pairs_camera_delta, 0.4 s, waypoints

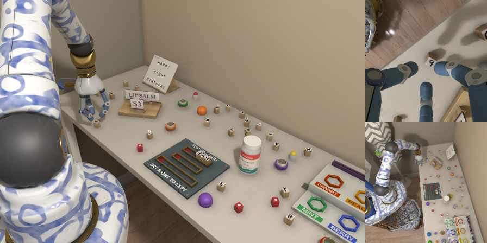R -303 -27 1047, 1 83 56, 40 -51 76, 26, tips 0 -21 147, 18 10 146, -18 11 147. Base. Camera 1361, 0 -83 -56

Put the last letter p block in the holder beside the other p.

position x=-4 y=+0 z=+3 rotation rx=+0.4 ry=-0.1 rz=+0.2 grip=-1 thumb thumb_x=+0 thumb_y=+0 thumb_z=+0 index index_x=+0 index_y=+0 index_z=+0 middle middle_x=+0 middle_y=+0 middle_z=+0
